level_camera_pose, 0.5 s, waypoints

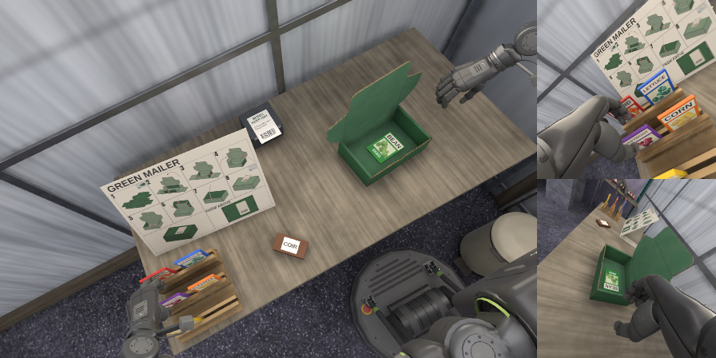R 451 841 573, -7 100 -2, -98 -7 -19, 42, tips 15 19 125, 21 75 125, 4 75 125, -12 76 121, -27 78 109. L -368 847 34, -5 99 9, 46 10 -88, 42, tips 15 -18 124, 24 -75 125, 6 -75 125, -10 -40 66, -21 -39 59. Base. Camera 1008, -11 92 39, 99 11 0
R613710393493600498402493481042t500500500i500500500m500500500r500500500l500500500 L408712259495599509546510412042t500500500i500500500m500500500r500500500l500500500 B500500500

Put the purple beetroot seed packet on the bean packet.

L407719258496599509545510411026t500492500i500508500m500510500
